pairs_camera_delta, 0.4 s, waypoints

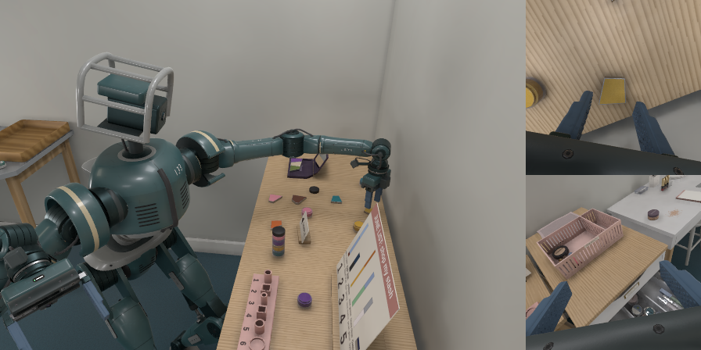R -327 268 659, 65 70 -30, -69 37 -62, 110. L 395 96 1402, 1 87 50, 72 -35 60, 51. Base. Camera 831, -1 -87 -50

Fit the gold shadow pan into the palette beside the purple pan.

L: position x=-1 y=+28 z=+19
